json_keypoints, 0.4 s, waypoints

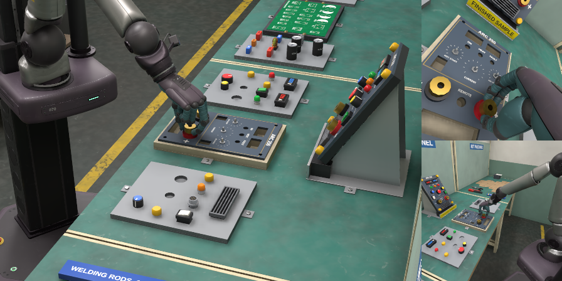R 522 166 49, -1 -1 -100, 87 50 -1, 19, tips 15 29 124, 24 64 126, 6 63 125, -10 40 58, -21 41 53. Base. Camera 1744 -600 870, -71 48 -51, 56 83 0
{"arm": {"points": [523.6, 166.6, 169.2, 505.6, 156.1, 49.4, 539.4, 175.7, 49.0], "thumb": [14.5, 29.4, 124.0], "index": [24.2, 63.8, 125.5], "middle": [5.8, 63.0, 124.8], "ring": [-9.5, 40.4, 58.2], "little": [-21.4, 40.8, 52.6]}, "base": [0.0, 0.0, 0.000]}

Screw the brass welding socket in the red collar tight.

{"arm": {"points": [523.7, 167.2, 169.6, 511.5, 166.8, 49.6, 535.9, 166.9, 49.6], "thumb": [17.3, 51.4, 116.2], "index": [22.1, 52.5, 122.2], "middle": [5.6, 53.7, 120.8], "ring": [-9.6, 41.1, 57.5], "little": [-21.4, 42.2, 51.1]}, "base": [0.2, 0.1, 0.000]}
